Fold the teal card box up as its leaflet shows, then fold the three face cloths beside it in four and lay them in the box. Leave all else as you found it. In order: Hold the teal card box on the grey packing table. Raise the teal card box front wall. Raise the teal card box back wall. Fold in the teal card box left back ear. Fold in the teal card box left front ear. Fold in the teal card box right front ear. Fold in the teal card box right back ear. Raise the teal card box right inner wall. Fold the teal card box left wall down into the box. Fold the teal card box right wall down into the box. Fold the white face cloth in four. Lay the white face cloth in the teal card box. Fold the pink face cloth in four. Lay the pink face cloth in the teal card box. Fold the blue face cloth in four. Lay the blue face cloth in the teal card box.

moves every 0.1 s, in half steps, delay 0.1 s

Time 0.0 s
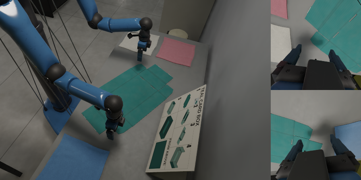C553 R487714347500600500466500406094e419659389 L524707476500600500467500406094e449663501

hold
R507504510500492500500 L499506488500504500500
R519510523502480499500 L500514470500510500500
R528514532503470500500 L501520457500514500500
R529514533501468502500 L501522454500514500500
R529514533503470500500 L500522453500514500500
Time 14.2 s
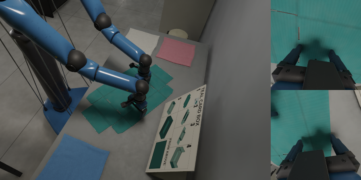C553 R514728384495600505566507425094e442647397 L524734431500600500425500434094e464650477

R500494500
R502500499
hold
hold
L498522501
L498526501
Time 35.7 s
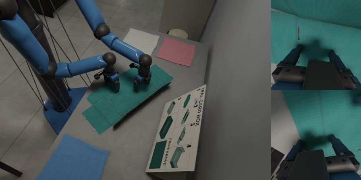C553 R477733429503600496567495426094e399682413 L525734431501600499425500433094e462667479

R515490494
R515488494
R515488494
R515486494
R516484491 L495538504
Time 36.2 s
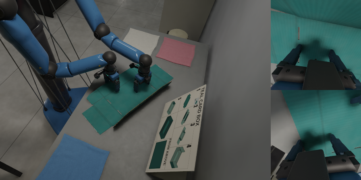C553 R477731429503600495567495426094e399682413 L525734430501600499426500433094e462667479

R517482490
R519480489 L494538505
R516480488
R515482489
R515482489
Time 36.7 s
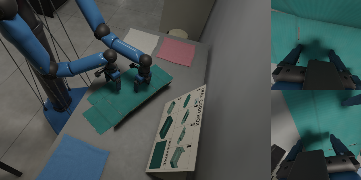C553 R480726427504600495567493426094e401682413 L525734430501600500426500433094e462667479

R515482487
R517484485
R520484483
R520486483
R513492488
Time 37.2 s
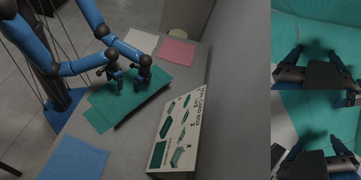C553 R483720423504600495567493426094e405681413 L525734430501600499426500433094e462667479

hold
hold
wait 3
L494542505
L494544505
hold
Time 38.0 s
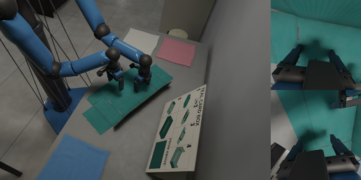C553 R484719422504600495567493426094e406681412 L525734430501600499426500433094e462667479

L494546505
hold
hold
R501514514
R492526530500498500500
R487536539
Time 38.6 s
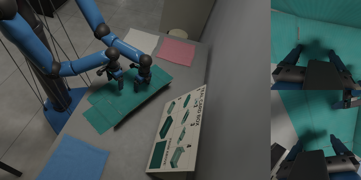C553 R483720424505600495567493426094e405681413 L525734430501600500426500433094e462667479

R487540539
R496542532
R504542522
R505536511
R506526501
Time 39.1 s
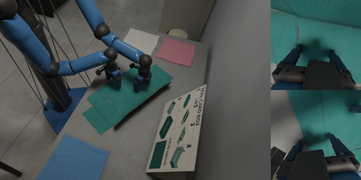C553 R480730433505600494567493426094e402682414 L525734430501600499426500433094e462667479

R508518497
R508512497
R509508496501498502500
R510506493
R512506489500500500500
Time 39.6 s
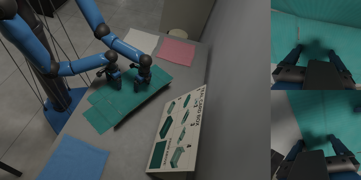C553 R480733433504600495568494427094e402682414 L525734430501600499426500433094e462667479

R515506487
R517506485
R518506487
R516506488
R516504488
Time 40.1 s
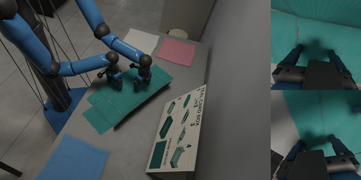C553 R481733432503600496568495427094e403681414 L525734430501600499426500433094e463667479

R516504488
L492548506
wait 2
R516500488
R516498488
R517496490
R517494490
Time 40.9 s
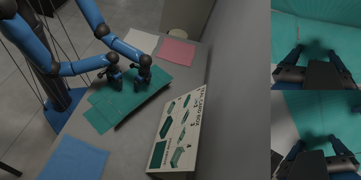C553 R481733431503600496568495427094e403681414 L525734430501600499426500433094e463667479

R517492490
R517490490
hold
L492548506
hold
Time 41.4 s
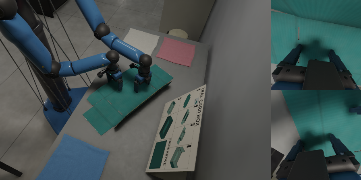C553 R482731431503600496568495427094e404681414 L525734430501600499426500433094e463667479

hold
R517494490
R521490487
R522486486
R522484486
R522484486
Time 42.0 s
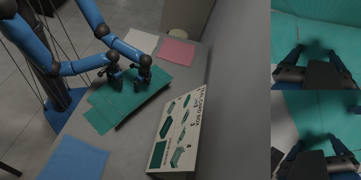C553 R482729431503600496569495427094e404681414 L525734430501600499426500433094e463667479

R522484486
hold
R520498490
hold
hold
R524492485
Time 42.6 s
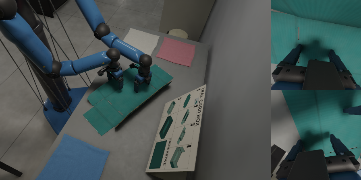C553 R483726430503600496569495428094e405681414 L525734430501600499426500433094e463667479

R529484482
R531482478
R534482475 L490550507
R537484473
R536488471
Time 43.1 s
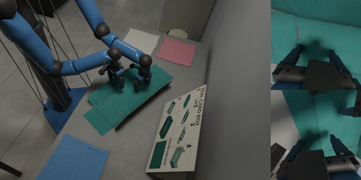C553 R485721428502600497569496428094e408680414 L525734430501600499426500433094e463666479

R531498478
hold
hold
R529504479496502495500
R539496469498500497500
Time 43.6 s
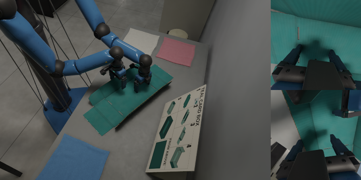C553 R487718425502600498569497428094e412679413 L525734430501600499426500433094e463666478

R541498465
R540502466
R538508467
R538512467
R538516467
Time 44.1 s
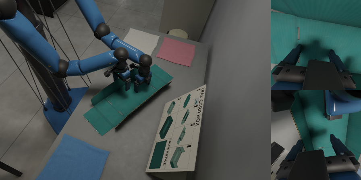C553 R493714419501600499570498428094e417677412 L525734430501600499426500433094e463666478

R536520468
R532526469
R528528467
R524534468
R518538470496500498500
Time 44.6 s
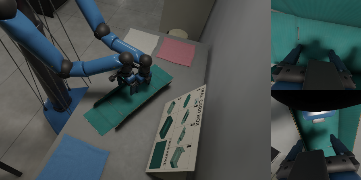C553 R500715412502600498569497428094e422675410 L525734430501600499426500433094e463667479

R510540470
R506542471
R512534476
R515528479 L491548509
R513528481
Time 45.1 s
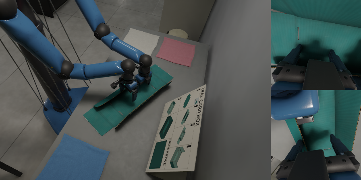C553 R503722406503600498569496428094e423675408 L525734430501600499426500433094e463667479

R513528481
hold
L491550509
R509520486
hold
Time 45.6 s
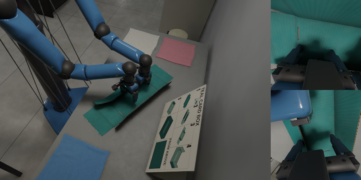C553 R504724405502600499569498428094e424674408 L525734430501600499426500433094e463666478

hold
hold
hold
hold
hold
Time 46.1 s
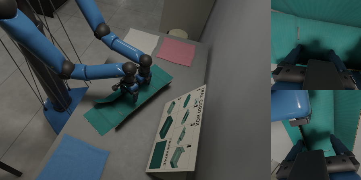C553 R504724405502600499569497428094e424674408 L525734430501600499426500433094e463666478

hold
hold
hold
hold
R506514488
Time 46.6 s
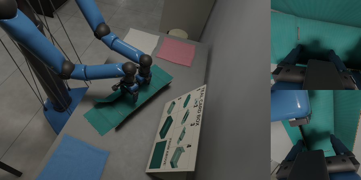C553 R504724405503600498569497428094e424674408 L525734430501600499426500433094e463667478

hold
hold
hold
hold
hold
